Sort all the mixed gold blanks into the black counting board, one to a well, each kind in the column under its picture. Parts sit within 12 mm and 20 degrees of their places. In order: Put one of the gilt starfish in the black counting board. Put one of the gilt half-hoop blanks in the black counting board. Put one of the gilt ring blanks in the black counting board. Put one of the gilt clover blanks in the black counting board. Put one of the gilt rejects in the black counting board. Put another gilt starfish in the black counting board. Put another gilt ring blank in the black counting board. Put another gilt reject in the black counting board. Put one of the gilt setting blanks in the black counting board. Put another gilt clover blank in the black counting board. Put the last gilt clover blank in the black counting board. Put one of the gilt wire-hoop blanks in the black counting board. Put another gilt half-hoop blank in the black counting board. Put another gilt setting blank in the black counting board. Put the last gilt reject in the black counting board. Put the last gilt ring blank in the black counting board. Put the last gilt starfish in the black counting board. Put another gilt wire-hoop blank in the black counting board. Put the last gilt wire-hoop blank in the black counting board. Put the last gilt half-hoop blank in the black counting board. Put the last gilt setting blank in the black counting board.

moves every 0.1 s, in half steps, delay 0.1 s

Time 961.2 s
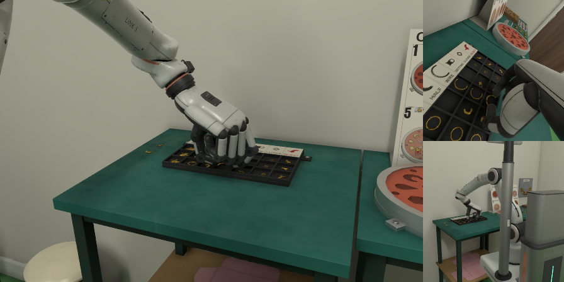C520 R503582438504600506591499459011t524543655i525587657m509563597r486558586l469557578e444480350

R499498498t500501500
Rt500499500i500501500
Rt500498500
R499496498t500497500i500503500
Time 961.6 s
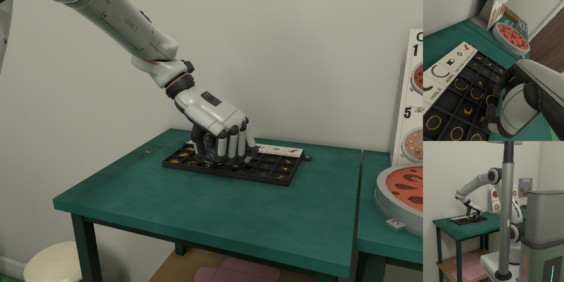C520 R503582438504600506591499459012t524542655i525588657m509563597r486558586l469557578e444480350

Rt500496500i499506500m500500502r500500502l500500501
Rt500498500m500499505r500500503l500500502
Rm500499506l501498504
Rm500500505r500500503l501498504
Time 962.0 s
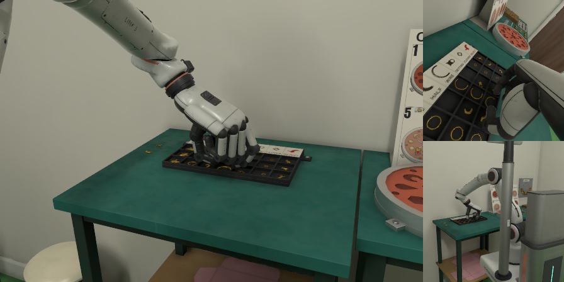C520 R503582438504600506591499459017t524539655i524594657m509562601r486558588l469557580e444480350

Rm500500503r500500503l501499503
R499496498t501505500i501497500m500500502r500499504l500501503
R499490498t501506500i501495500
R496484499i500495500
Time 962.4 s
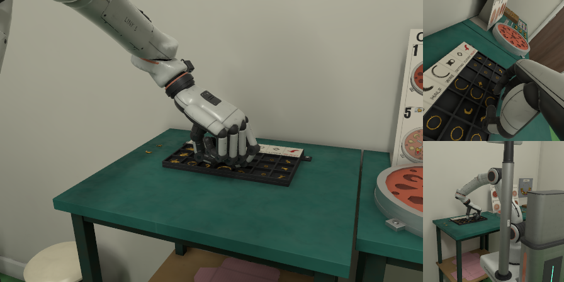C520 R503581438504600506591499459012t524543655i525592657m509561605r486557593l469556585e444480350

R478482510500504500500i500496500
R453482527500506500500
R427488544498508501500t499498499i500498499l501500499
R410496552498508501500t500501498i501496498m500500497r500501497l501500497
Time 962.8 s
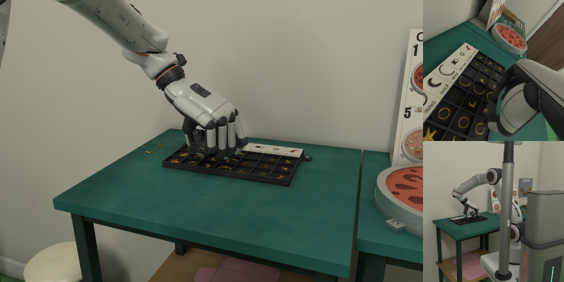C520 R496578442504600506590499456008t525545655i525588657m509561605r486557594l469556585e442481351

R404500558500508500500t500499500i500499500m500500501r499500500l501500500
R402500559501506502500t500502500i500498500m499500500r500500499l500500499
R402506559501506502500t500501501i500502501m499501502r500500502l500500502
R403510556501506502500i500501500
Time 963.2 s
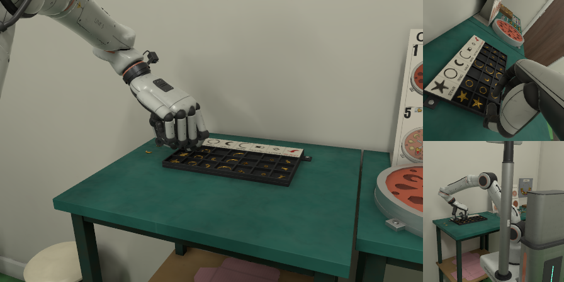C520 R475578455505600505587498451007t525545654i525586656m509561604r486557593l470556584e437487362

R406514553501506502500
R417512548502506501500
R437518537502506501500
R457520526501506502500
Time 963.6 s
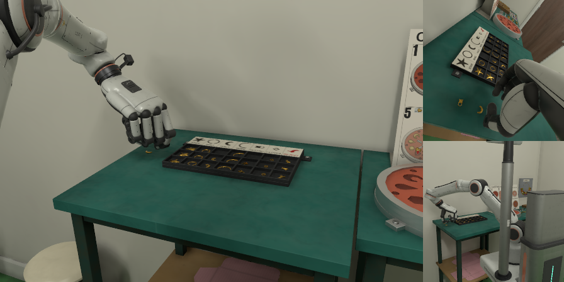C520 R456581467505600505584498446008t525546655i525588657m508562605r486557594l470556585e429498374

R478514512
hold
R501498498
R501498498502500501500
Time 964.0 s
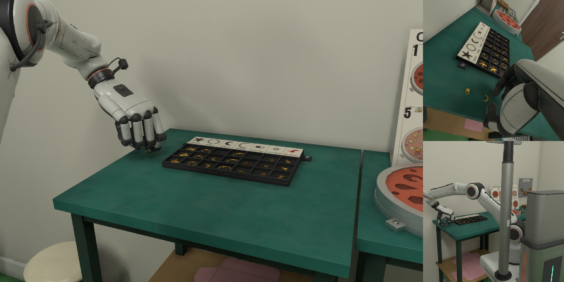C520 R452584469505600505583498444008t525546655i525588657m508562605r486557594l470556585e427503379

hold
hold
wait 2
R502496499
R504496499
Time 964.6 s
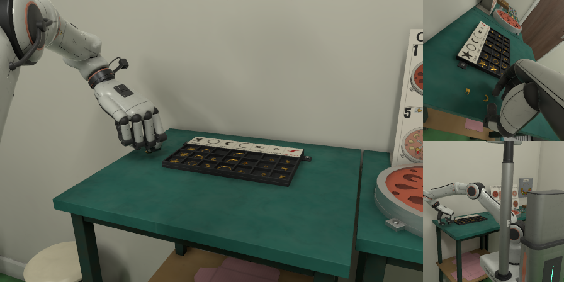C520 R452584469505600505583499444008t525546655i525588657m508562605r486557594l470556585e427503378

hold
hold
hold
R508504506
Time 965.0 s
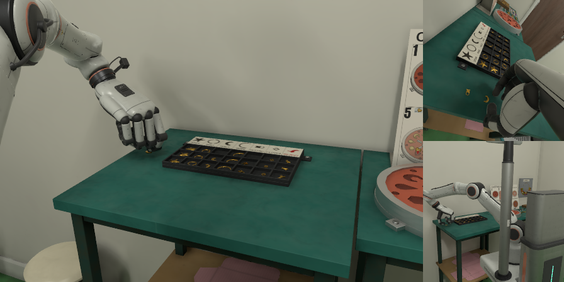C520 R452584470505600505583499444008t525546655i525588657m508562605r486557594l470556585e427503378

R516510512
R513514509
R505512503
hold
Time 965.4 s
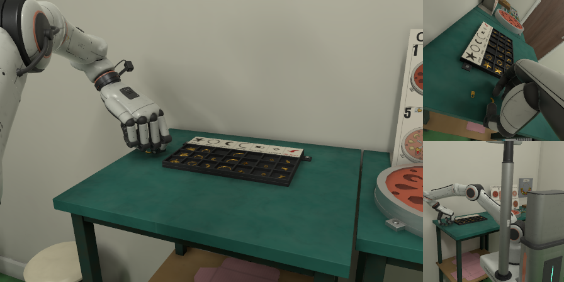C520 R455586472505600505583499444008t525546655i525588657m508562605r486557594l470556585e428506381

hold
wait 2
Rt500505500i500496500
R499502498
Ri500495500
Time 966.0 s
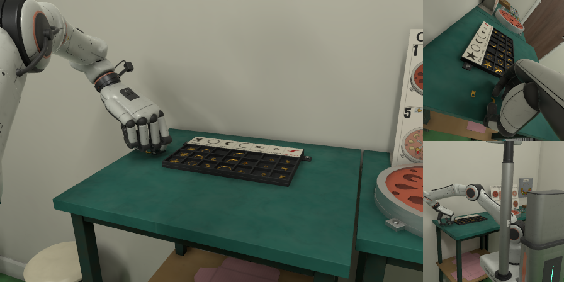C520 R455587472505600506583499444003t525549654i525585656m508562605r486557594l470556585e428506381

Rt500502500i500496500
Ri500496500
Rt500502500i501496500
Rt500499500i500499500l500500499
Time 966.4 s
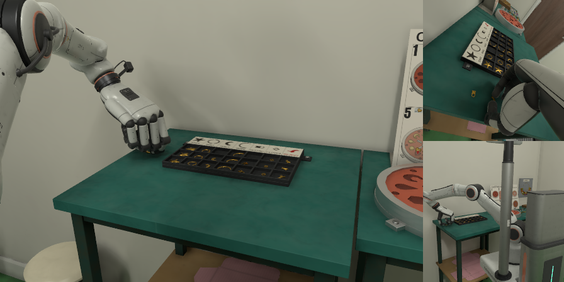C520 R455587472505600506583499444000t525551654i526583656m508562605r486557594l470556585e428506381

Rt500502499i500498499m500500497r500500496l500500497
Rm500500495l501500496
Rt500503499i500497499r500500496l501501496
Rm500500495r500500496l501501496
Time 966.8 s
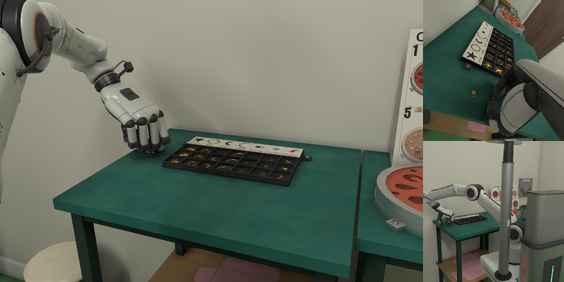C520 R455587472505600506583499444000t524551654i526583656m509562601r486557590l470556582e428506381

Rm500500496r500500496
Rm500500496r500501496l500501497
R501494498m500500496r500501496l500501497
R501488496m500500496l500501497
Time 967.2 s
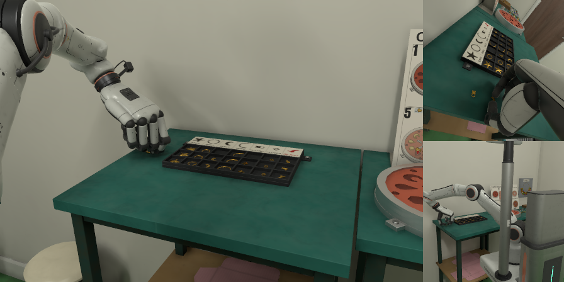C520 R455587472505600506583499444000t524551654i526582656m509562596r486558586l470558577e428506381

R509478502500496500500i501497499m500501496r499501497l500501497
R522470513500486500500
R542472528500472500500i500498499m500501500r499502499
R562484540501462502500t500502499m500500502r500501501l501499502
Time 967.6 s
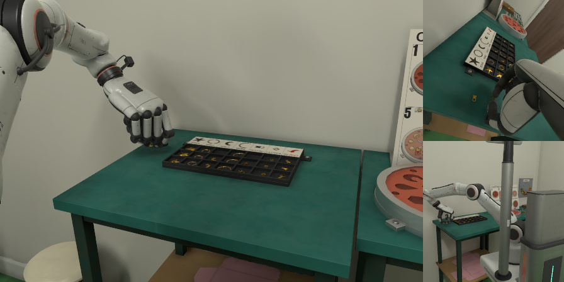C520 R458582474504600505587499451001t524551654i526582656m509563592r486558582l469559574e429505380

R579494541502458501500m500499503r500500502
R590498535502456499500m500499503r500500503l501499503
R601496515504454499500
R607496491504454499500t501503499i501497499
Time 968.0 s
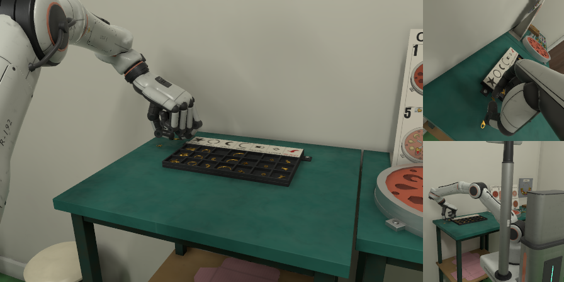C520 R475582483502600505598499481000t524551654i526582656m509562595r486559585l470558577e435503379

R606494470504456501500m500501499r500500499l500500499
R597496460504456501500i501496499m500501498r500501498l500500498
R586496451504456499500r500501497
R567496441504456499500t500504498i500496498m500500498l500501498
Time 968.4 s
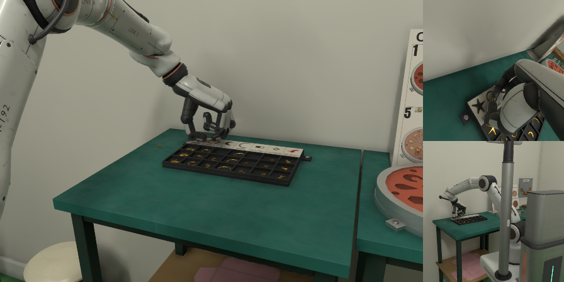C520 R497581477499600505599500515000t525551655i526582657m509563594r486560584l469558576e444492367

R542496439504456499500r500500498
R518496442504456499500
R501498450504462499500
R494498460502470499500
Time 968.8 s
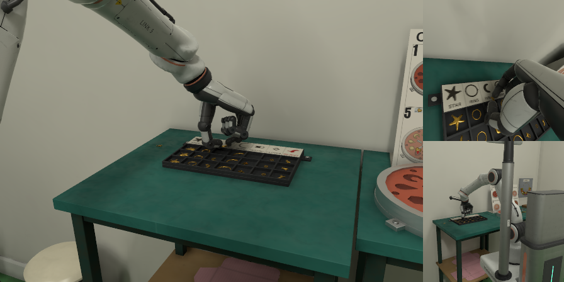C520 R504581464497600506587499549000t525551655i526582657m509563592r486560582l469559574e447480348

R493500473500480500500
R496504486
R499506496
R499504498501500502500t500503499l501500500
